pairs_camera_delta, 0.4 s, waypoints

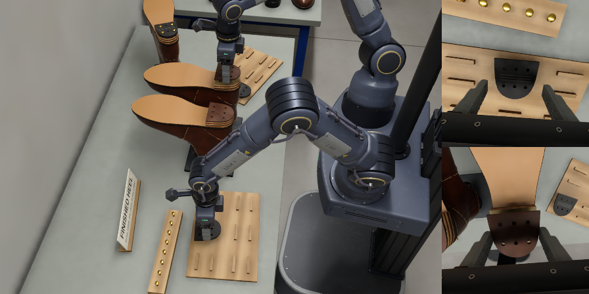R 21 -228 1389, 1 63 77, 15 -77 62, 70. L -37 207 1295, 1 63 77, 3 -77 63, 82. Base. Camera 1189, -1 -63 -77

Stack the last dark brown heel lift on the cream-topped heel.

R: position x=+0 y=+9 z=+9 rotation rx=+0.0 ry=-0.3 rz=+0.3 grip=-10 | L: position x=-1 y=+15 z=+17 | base forward=+0 left=+0 turn_left=+0.0
